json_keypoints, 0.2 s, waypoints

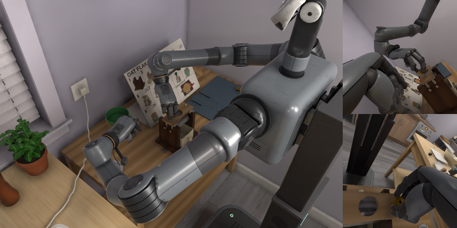R 457 63 211, 0 -1 -100, -89 46 0, 18, tips 17 28 123, 25 62 124, 6 64 125, -14 43 56. L 460 242 245, 16 -65 -74, -18 72 -67, 0, tips 23 -44 80, 24 -48 124, 6 -44 75, -13 -40 67. Base. Camera -179 725 1090, 50 -52 -69, -72 -69 0
{"right": {"points": [457.4, 64.4, 330.6, 474.4, 54.7, 210.6, 440.5, 72.2, 210.5], "thumb": [17.1, 28.1, 123.3], "index": [24.8, 61.7, 124.4], "middle": [5.6, 63.9, 124.6], "ring": [-13.6, 43.2, 56.1]}, "left": {"points": [440.4, 319.7, 333.7, 457.7, 248.7, 238.0, 461.4, 234.3, 251.4], "thumb": [23.3, -44.2, 80.3], "index": [23.5, -47.8, 124.0], "middle": [5.6, -43.9, 74.8], "ring": [-13.1, -40.3, 66.8]}, "base": [0.0, 0.0, 0.000]}

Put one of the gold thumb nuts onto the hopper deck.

{"right": {"points": [457.8, 63.7, 330.2, 468.0, 57.5, 210.3, 447.5, 68.2, 210.2], "thumb": [18.0, 40.7, 120.1], "index": [24.8, 57.5, 123.3], "middle": [5.6, 55.2, 120.8], "ring": [-13.4, 43.3, 56.1]}, "left": {"points": [440.3, 318.7, 334.6, 457.6, 247.8, 238.8, 461.3, 233.4, 252.2], "thumb": [23.3, -44.7, 80.0], "index": [23.6, -46.9, 123.8], "middle": [5.6, -43.3, 75.1], "ring": [-13.0, -39.8, 66.3]}}
